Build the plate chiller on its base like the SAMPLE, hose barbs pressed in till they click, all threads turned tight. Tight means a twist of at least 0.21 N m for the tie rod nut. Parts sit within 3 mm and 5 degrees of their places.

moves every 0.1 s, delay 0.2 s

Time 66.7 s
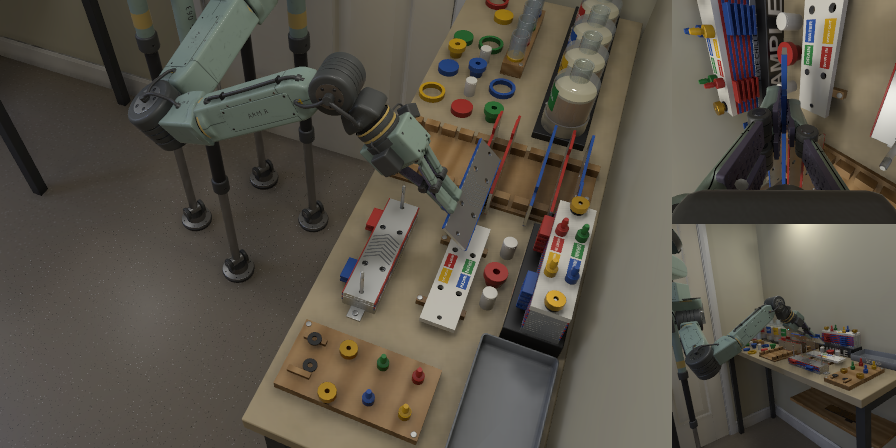C551 R537689416570565470441576526004e422688463

R466507487493500483500e489545547
R466506487493500483500e496541544
R465505486493500483500
R465505486493500483500
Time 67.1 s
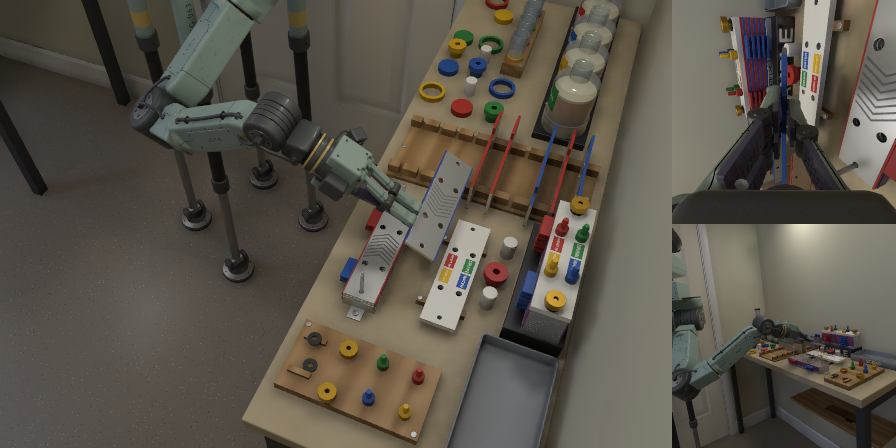C551 R521692410584540463463591516004e413709485

R467505486493500483500
R468506486493500484500
R474507489494500487500
R483507493496500491500
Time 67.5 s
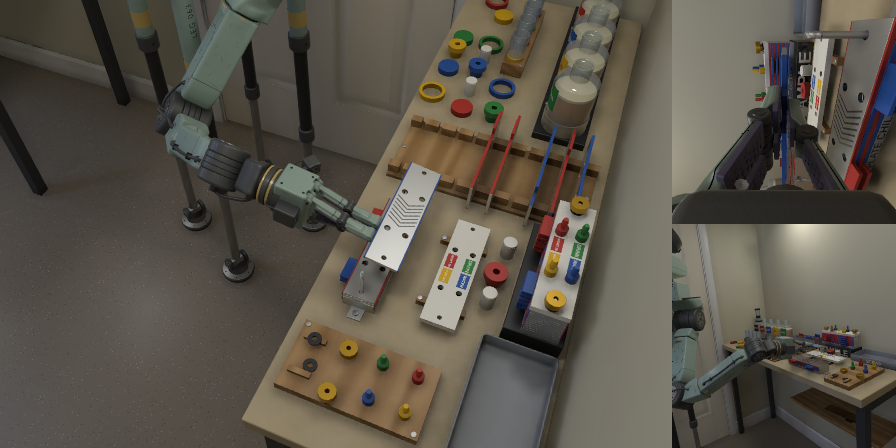C551 R506694405591513460488599505004e418725502

R493508496498500495500
R497509498e504503504
R500508500e500501503
hold
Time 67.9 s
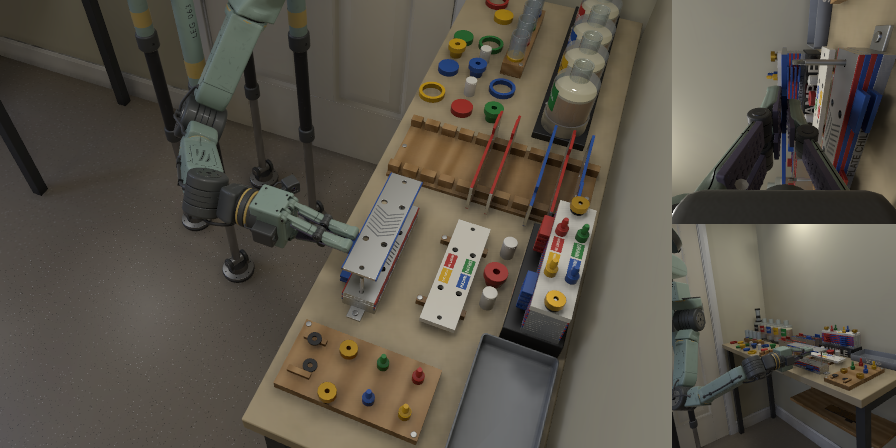C551 R499697402592500460500600500004e425733507

hold
hold
R500505500501499501500
R500510500502499503500
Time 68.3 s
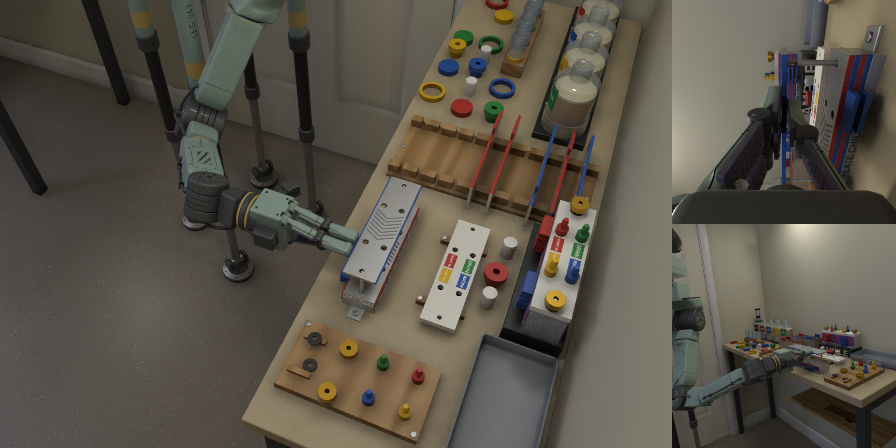C551 R500699402592500460500600500004e425733508

R500514500503500507500
R500516500505500510500
R500517500503500511500
R500516500500500510500
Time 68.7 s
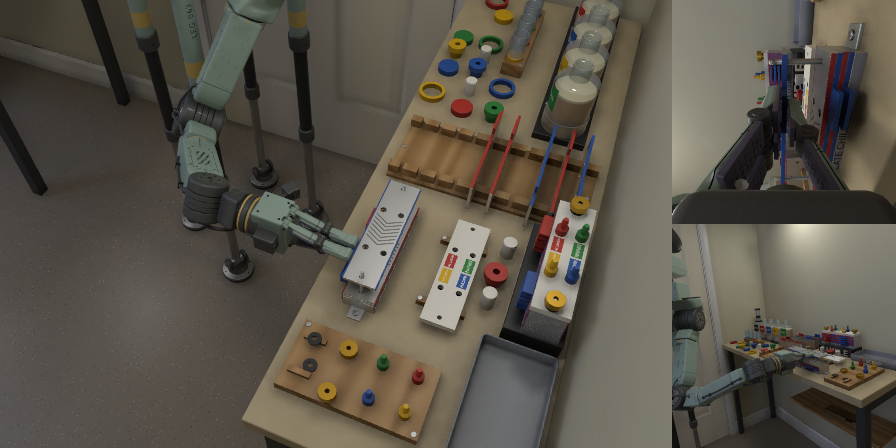C551 R500703402592506461495600505005e424732508

R500508500
R500504500501500501510
R500502500501500501507
hold
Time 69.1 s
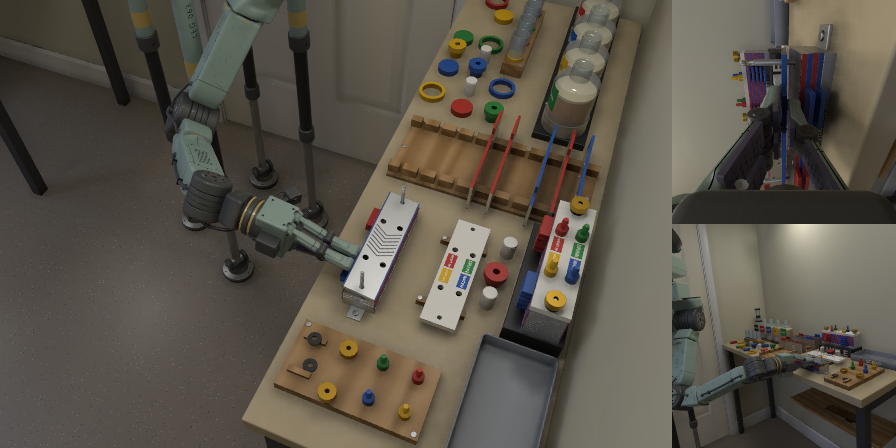C551 R500708402591517461485599507005e421730507

hold
R498499501
R491497504
R486495508500500500507e493498509
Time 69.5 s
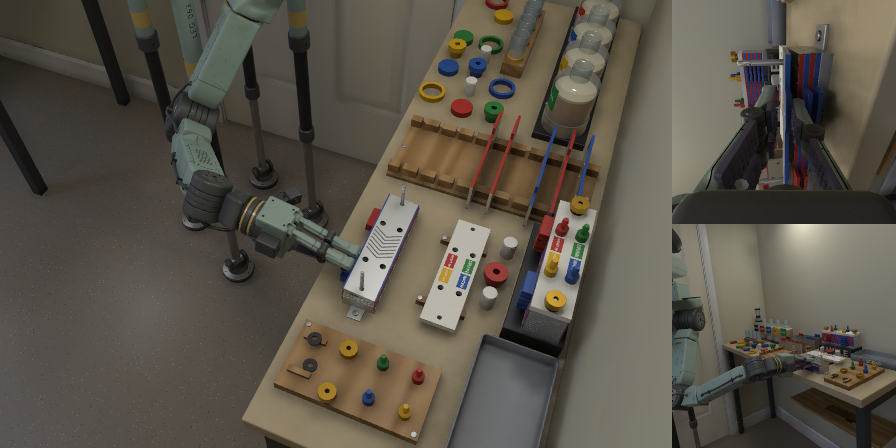C551 R500709402591518461484598507013e421730507

R492492516502500505500e487494508
R504490524504500511500e482488503
R515489530506500514500e479483496
R519488533507500516500e477477489
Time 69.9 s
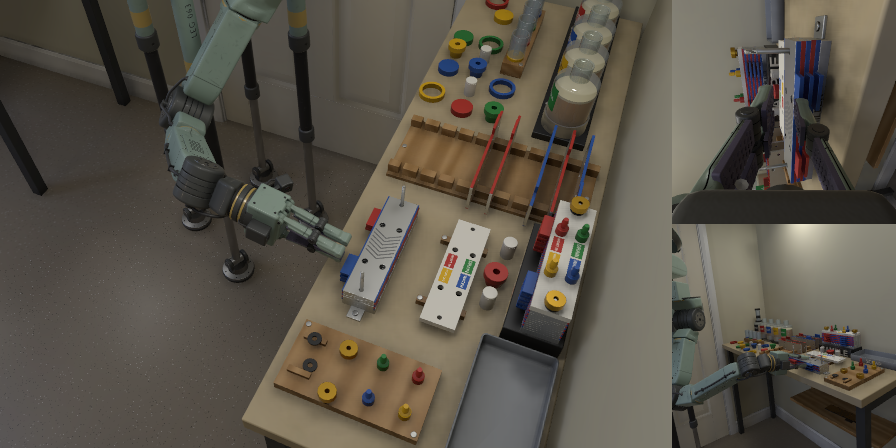C551 R496706407589523462479597509020e418729510

R522487534507499516500e478472480
R524488534507499516500e482468473
R527488534507500516500e488464465
R529487534507500516500e495460456
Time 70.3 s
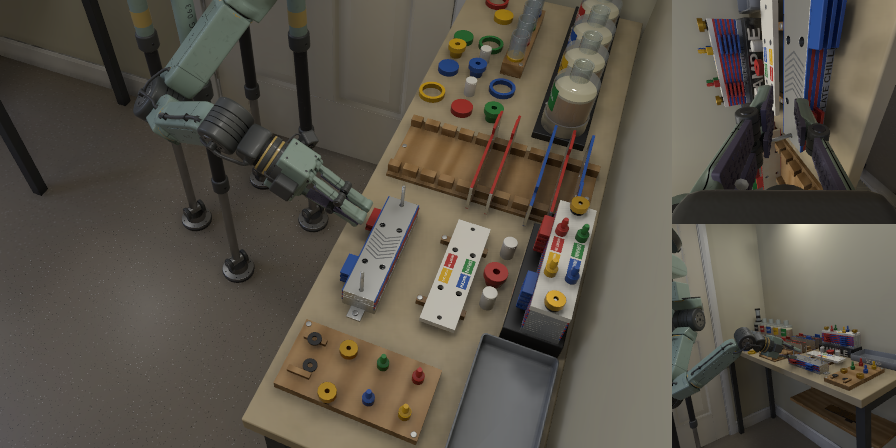C551 R505701421581547465457588519020e408719505

R532488531507500516500e505457448
R537490530507500516500e517452441
R540493529507500515500e531451440
R541496527507500515500e540456444
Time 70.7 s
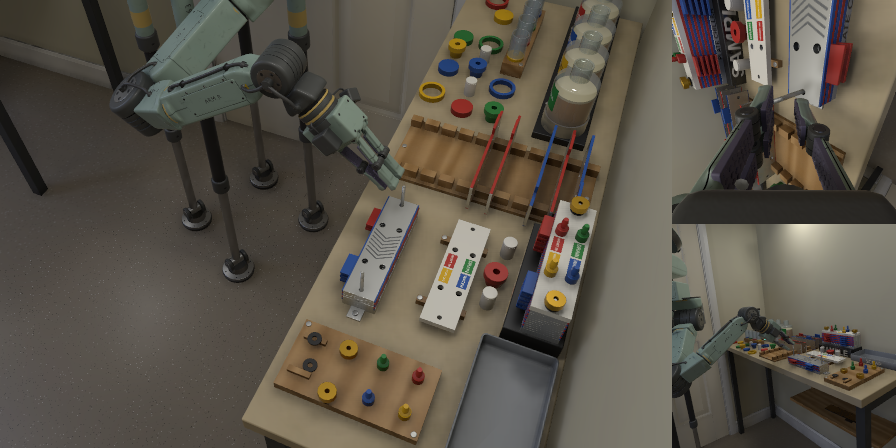C551 R519695436566570471436572527020e406702486

R543497528507499516500e554455446
R542499528507499516500e561456454
R540499528507500516500e564461464
R539499528507500516500e567465472
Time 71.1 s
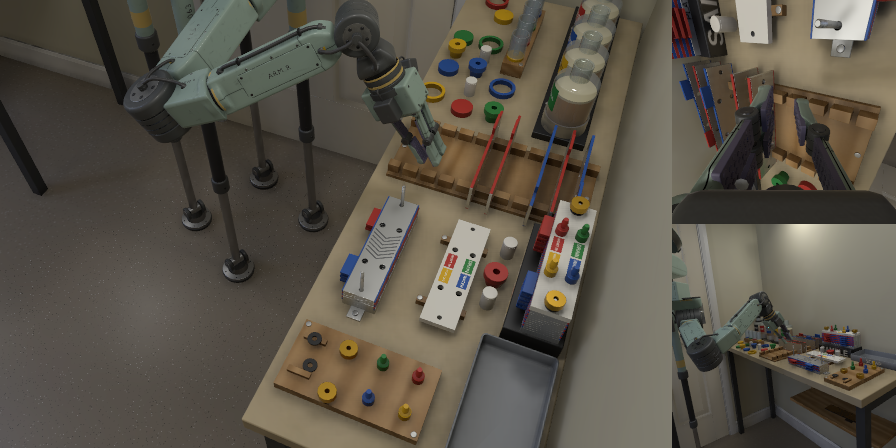C551 R537693448547586480421551534020e423681461

R539500529507500516500e570469480
R537501529507500516500e569475488
R536500529506500516500
R534501528506500515500
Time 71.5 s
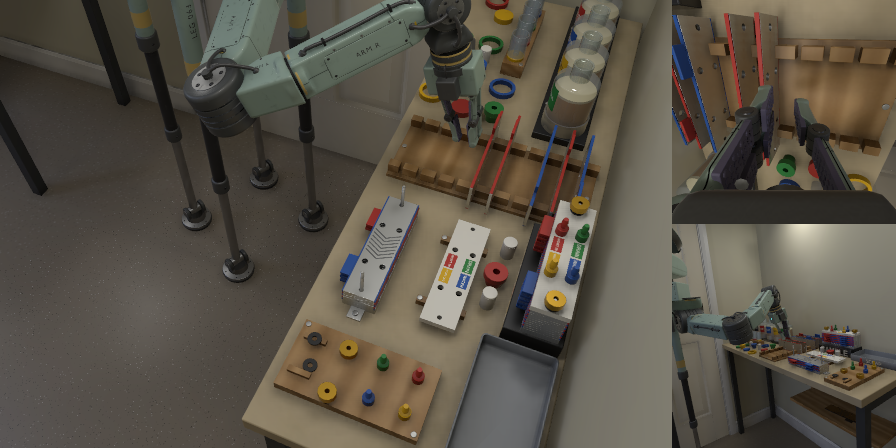C551 R555693460524597490411526538020e453665447

R528505524506500512500e547470505
R520510517504500509500e531469506
R510515509502500505500e515480504
R503519503e503497501
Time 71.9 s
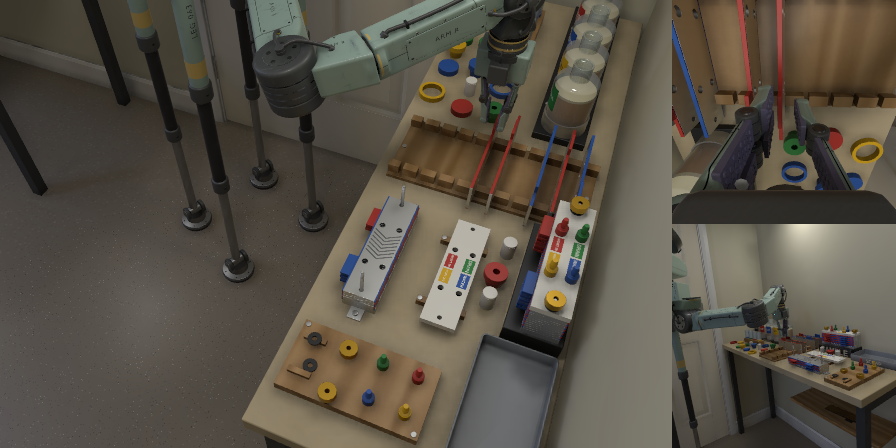C551 R568695471503600499408503540020e480654447

R500512499
hold
hold
hold
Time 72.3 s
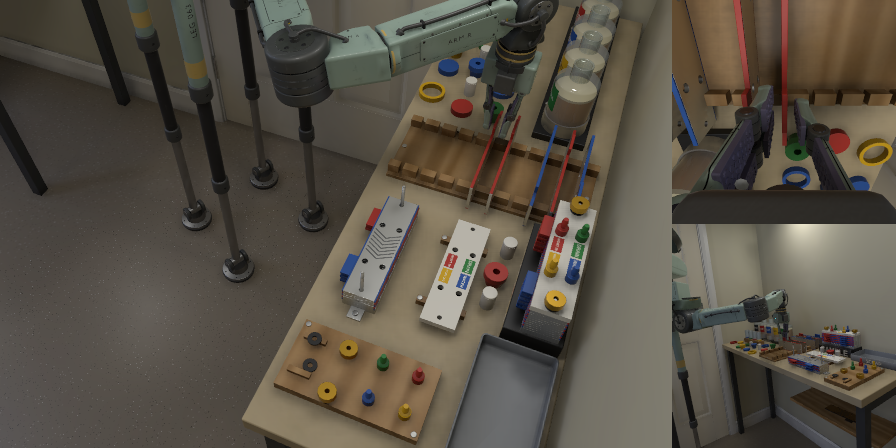C551 R570701473500600500408500540020e484650448

R499500500500500500480
hold
R499500500
hold
hold
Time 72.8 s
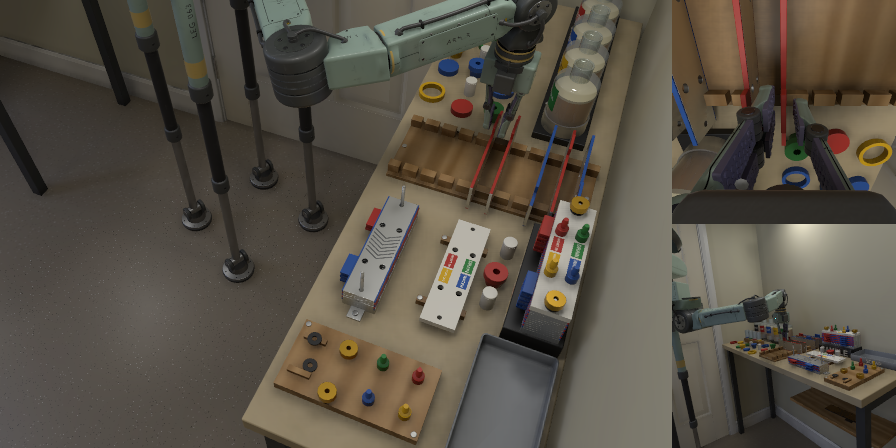C551 R570701473500600500408500540015e483650448

hold
hold
hold
hold
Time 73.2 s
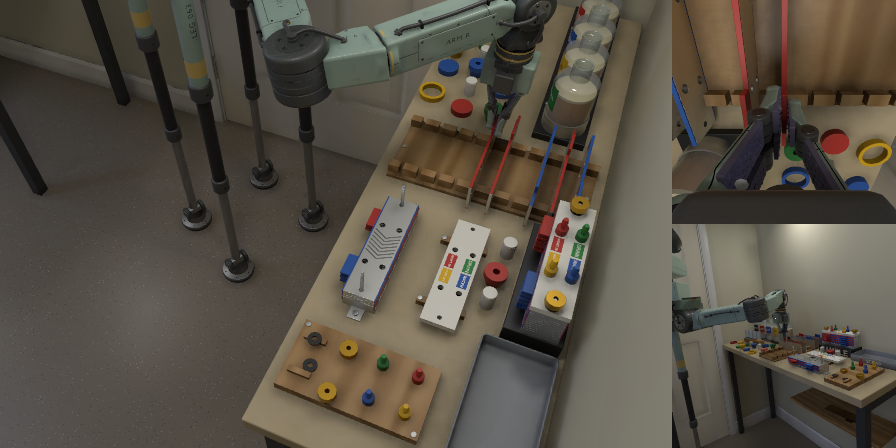C551 R569701472500600500408500540005e483650448

Re501515499
Re505529499
Re506533501
R500500500e509531503
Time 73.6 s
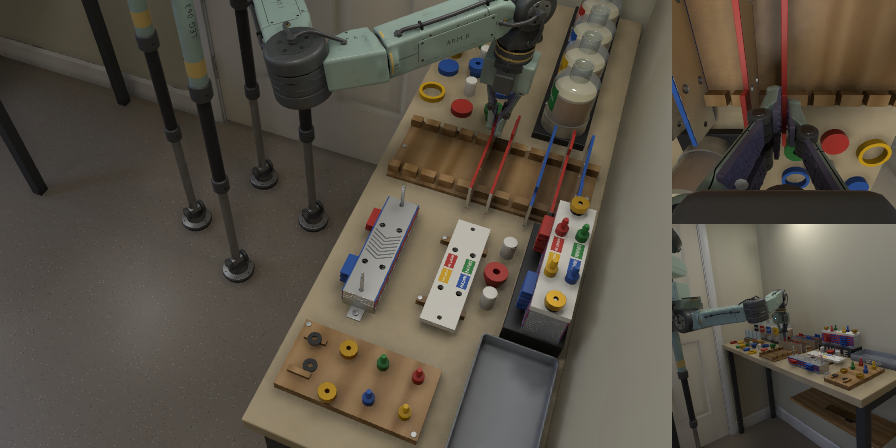C551 R569700472500600500408500540004e483653448

Re508531504
Re509534506
R500496500e508522505
R500486500e503495500
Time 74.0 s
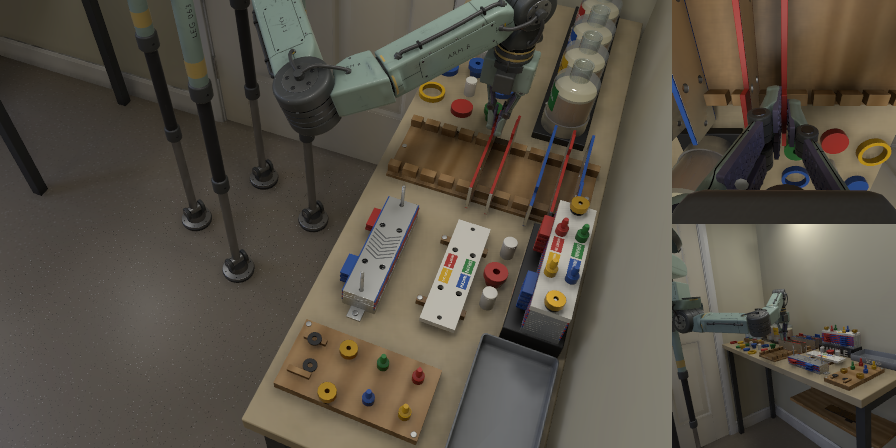C551 R569700473500600500408500540004e487667449

R497479498499500498500e493477495
R491481493497500493500e474476491
R485488488495500488500e460487491
R480493484494500485500e449503493
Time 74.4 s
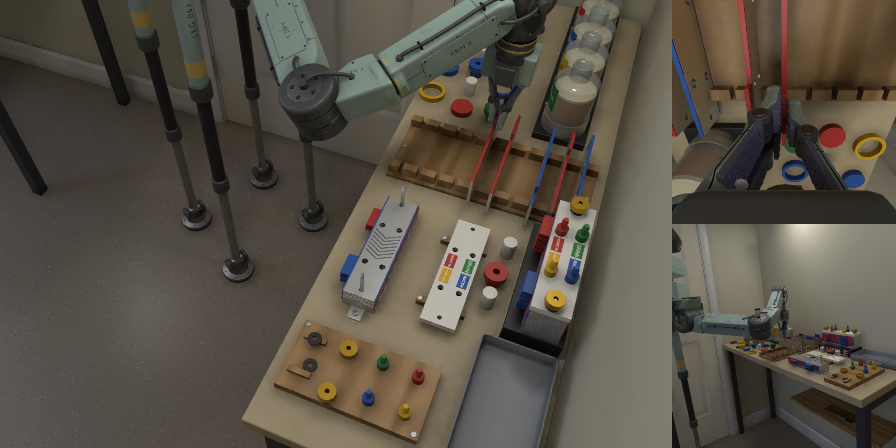C551 R569695472501600499408502540004e487668449

R477495482493500483500
R476497481493500483500
R475498480493500484500
R475497481493500484500
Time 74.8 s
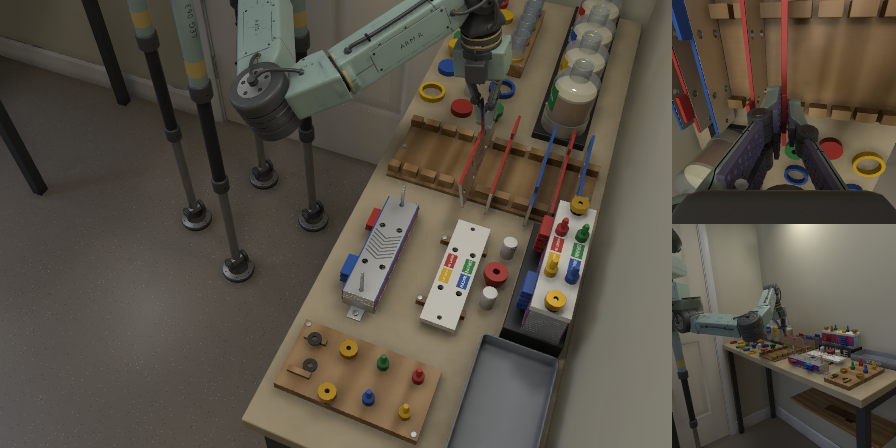C551 R561692466523597490411525538004e467667447

R474497481493500483500e444531519
R474498481493500483500e444534525
R473498481493500484500e447540532
R473499481493500484500e452542539
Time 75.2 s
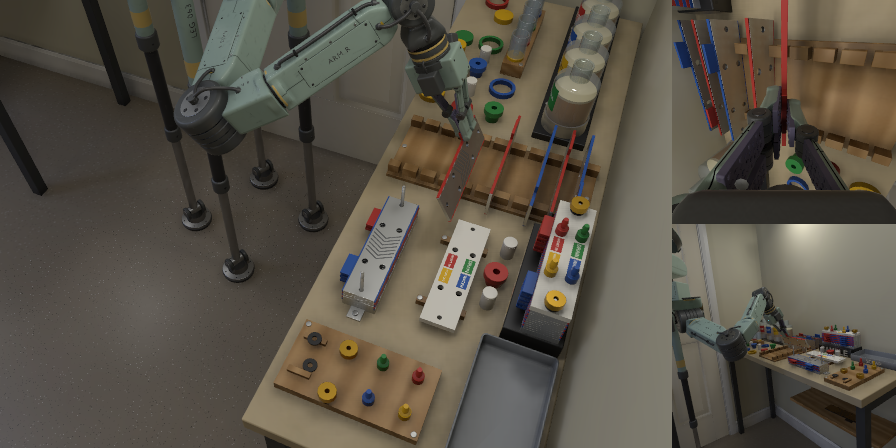C551 R549690457547586480421551534004e443680452

R473499481493500483500e457545548
R472500480493500483500e464548555
R473501481493500484500e474548558
R474503480493500484500e484548561
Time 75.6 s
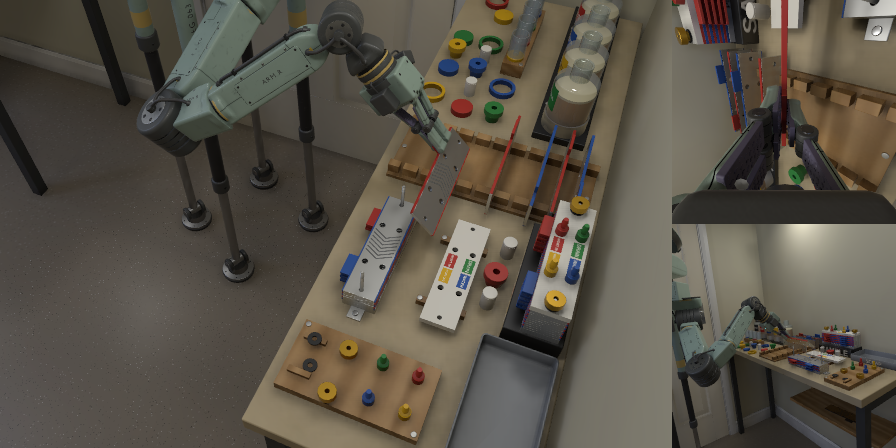C551 R537690449568568471438573527004e421699470

R476504480493500484500e494544561
R477505480493500483500e503540559
R478506480493500483500e510536555
R479507480493500483500e516531548
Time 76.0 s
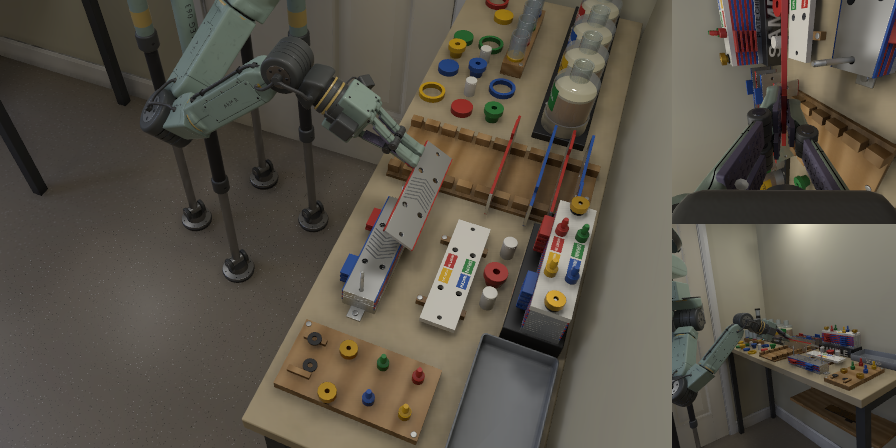C551 R526691440582545465458589517004e414720497

R479507481493501484500e524528542
R480506482493501484500e533528535
R484506484494500486500e533522525
R490508490496500491500e522512515
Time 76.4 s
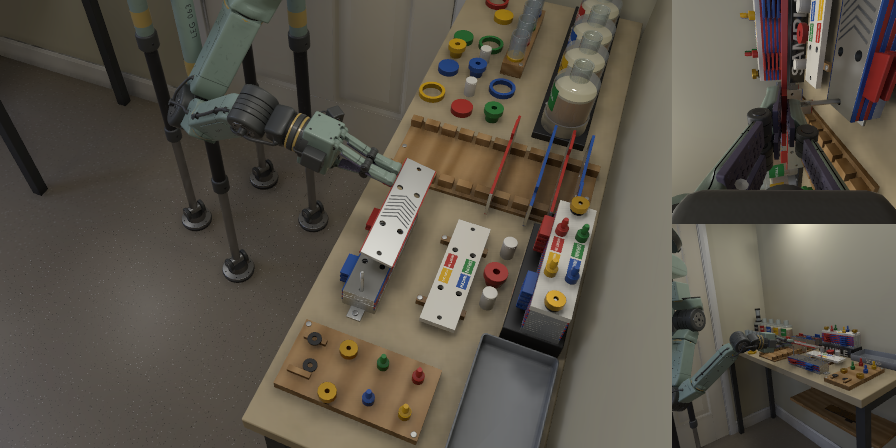C551 R516694432590518461483598507004e422734519

R495509495497500494500e514508511
R499509499e508505507
R500508500
hold
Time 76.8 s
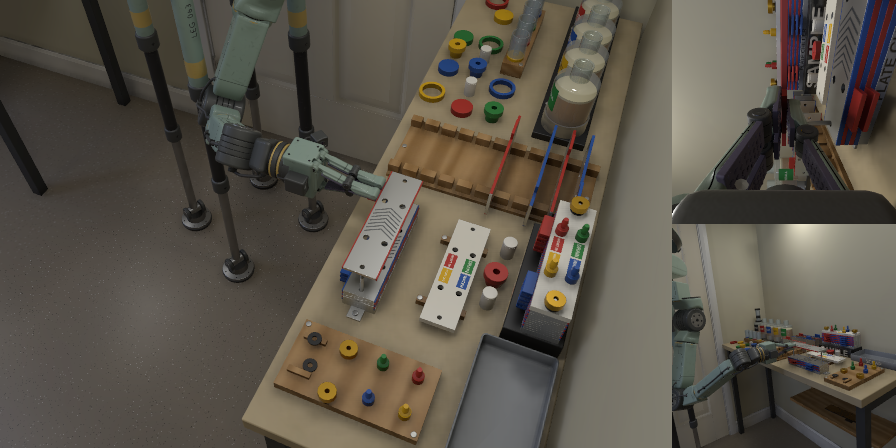C551 R511697427592500460500600500004e433741527

hold
R500500500
hold
R500502500
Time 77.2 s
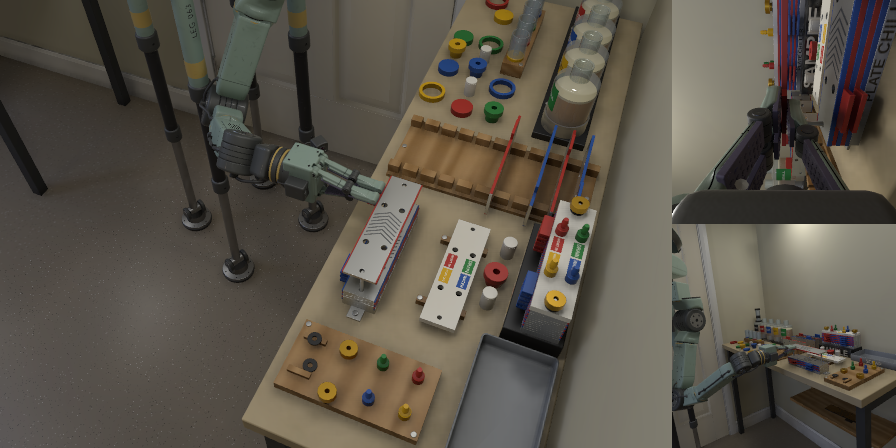C551 R511699427592500460500600500004e434742528

R500506500500500501500
R500510499501500504500
R500513499503499509500e495497494
R500513500504500511500
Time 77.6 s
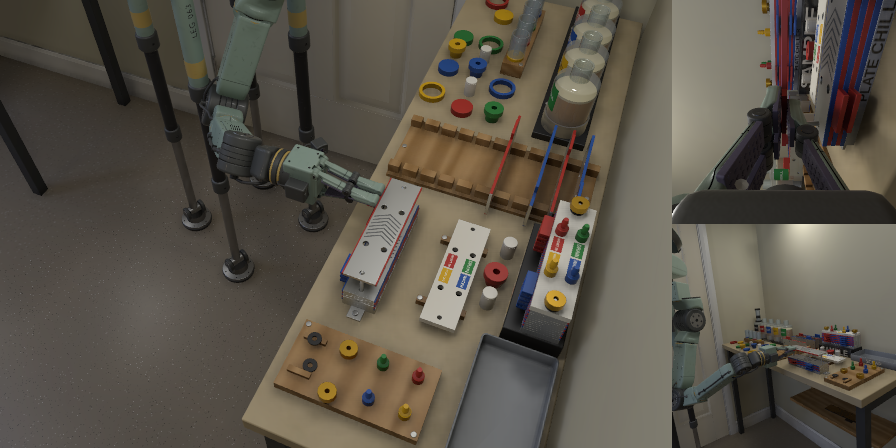C551 R511701427592502460498600500004e434742529

R500511500503500508500
R500508500502500504500
R500506500501500502500
R500504500500500501510
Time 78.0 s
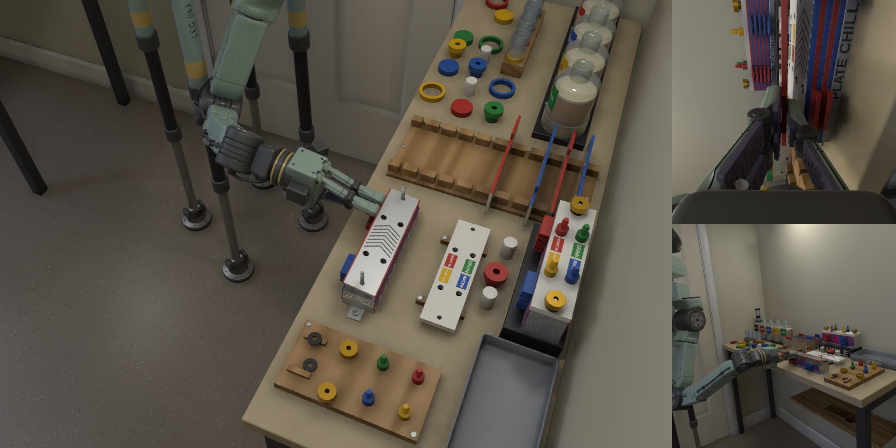C551 R511706427591515461486599505004e430740526

R500501500500500501507
R500500500
hold
R497499501e503502503
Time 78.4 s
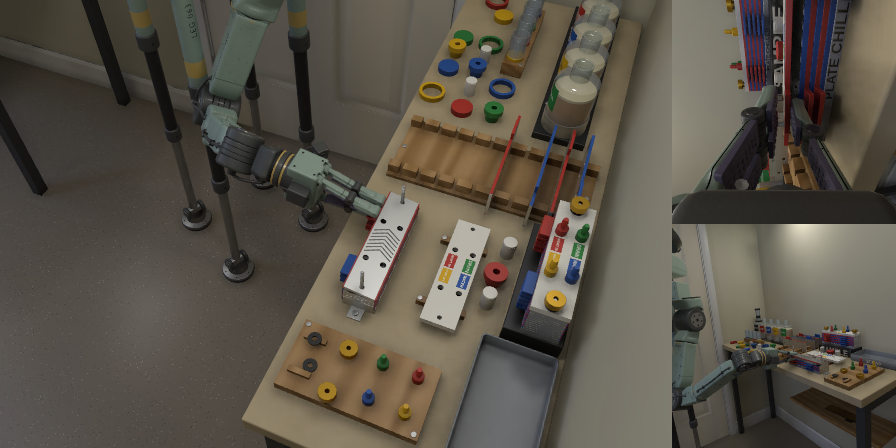C551 R511707427591517461484598506013e430740526

R488497505e510505507
R485493508501500502507e506503504
R492488507504500508500e486492487
R504483505506500514500
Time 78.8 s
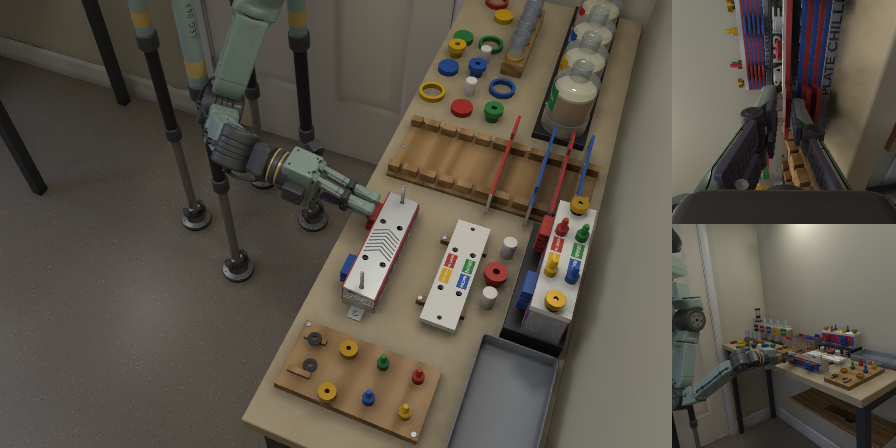C551 R508707428591518461484598506013e432741527

R514478505507500517500
R521475505507500517500
R527475505507500517500
R532478505507500517500
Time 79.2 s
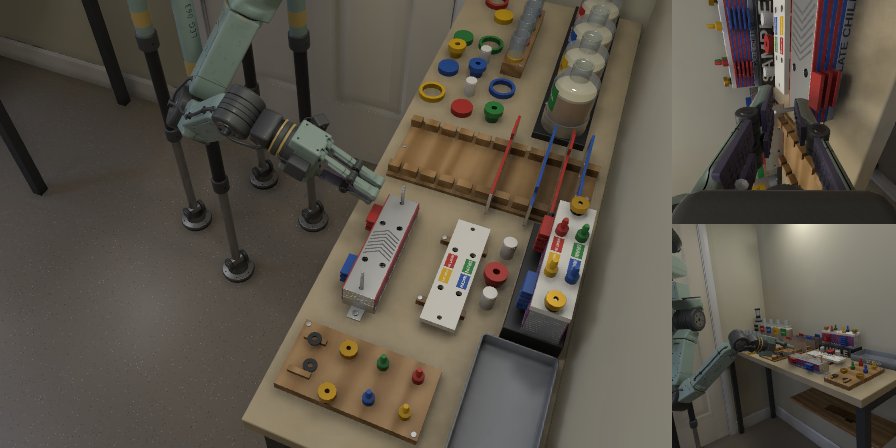C551 R511698431584541464463591516020e420732514

R537483504507500516500e504441428
R541489503507500516500e519442432
R545494503507500517500e534445437
R547498504507500516500e545449446
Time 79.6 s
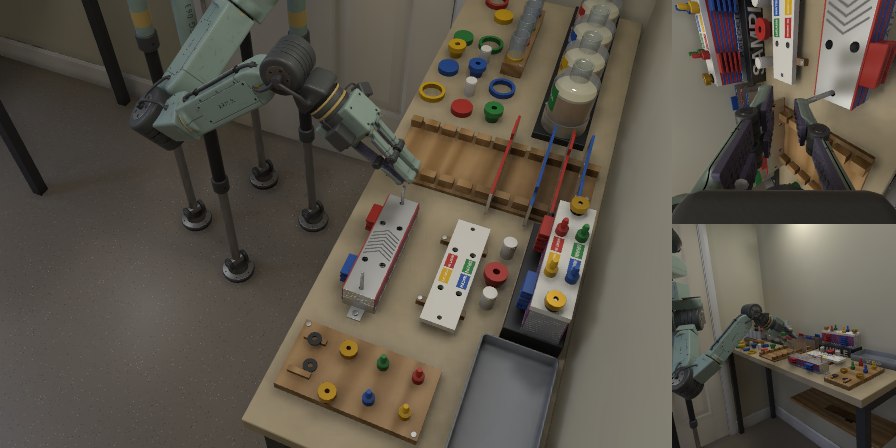C551 R525689432570565471440576525020e414707482

R548502504507501517500
R547505504506501517500
R547506504507500517500
R545507504507500517500
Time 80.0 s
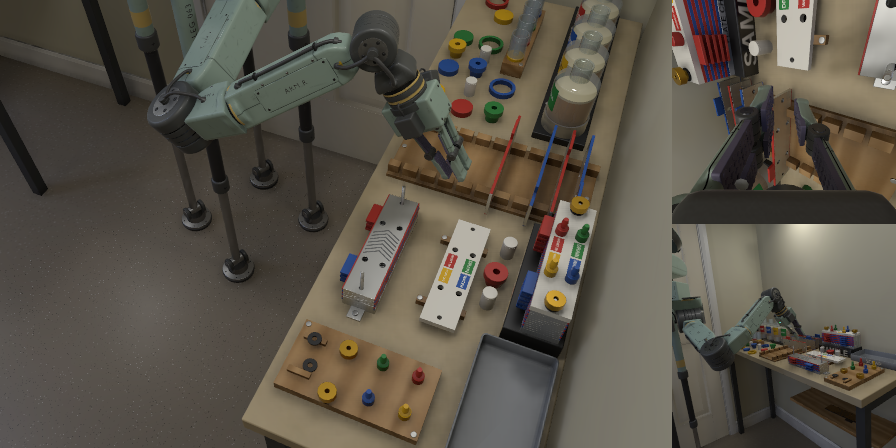C551 R546689433550584479423554533020e433684457

R545506505507500517500e567466487
R542506505507500517500
R540505504507500517500
R538506505506500516500e564477508
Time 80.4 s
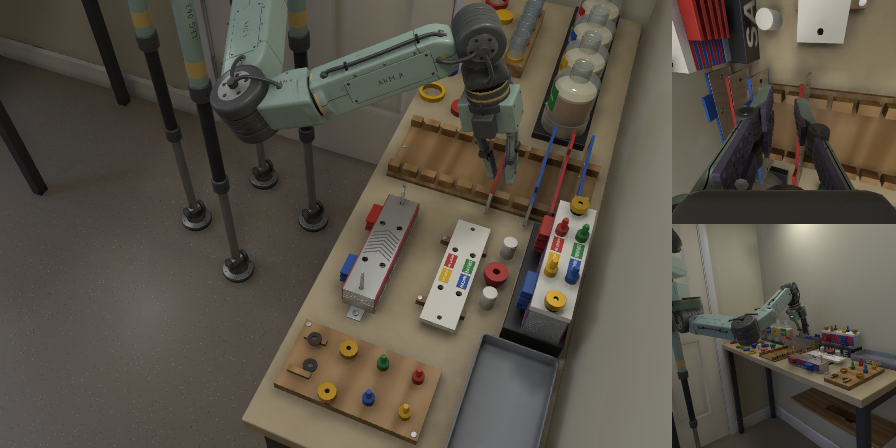C551 R566692435526596489412528538020e462668447

R531509505505500514500
R520513503504500510500
R509519501502500505500
R502518499
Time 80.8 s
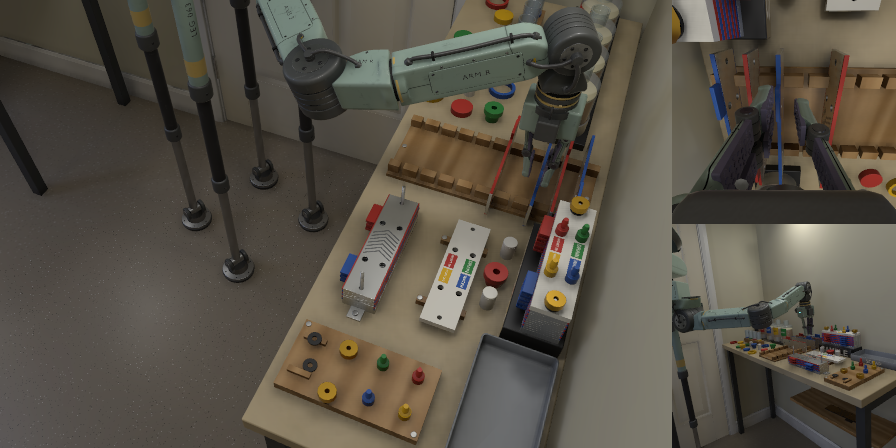C551 R581695437503600499408503540020e491658449

R500510499
Re496490498
hold
R499499500
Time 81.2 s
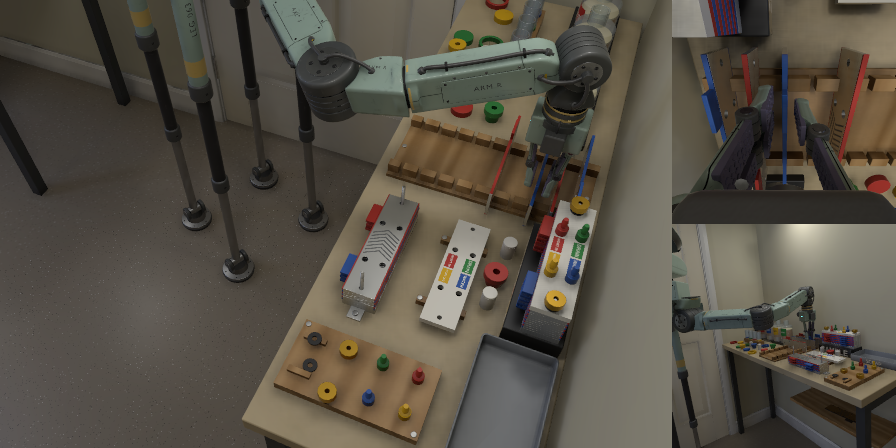C551 R582701437500600500408500540020e495660451

hold
hold
R500500500500500500480
hold
hold
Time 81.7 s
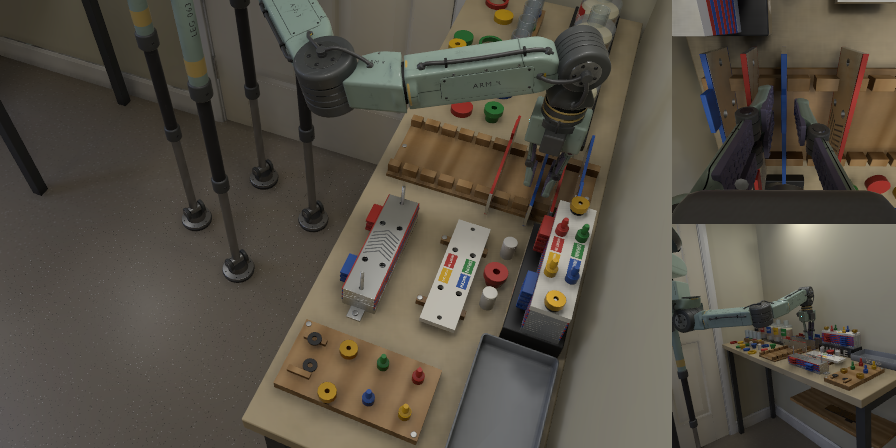C551 R582701437501600500408501540020e494657450

hold
hold
hold
hold
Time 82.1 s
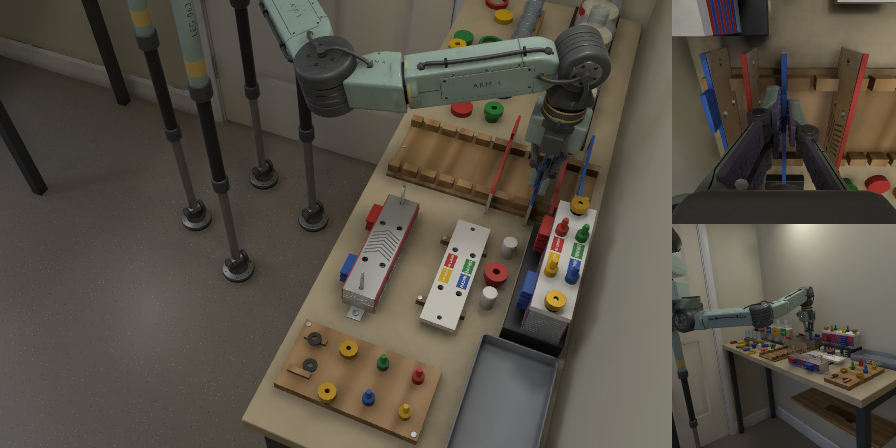C551 R582701437501600500408501540005e494657450

hold
R500496500
R500486500
R497478498499500498500
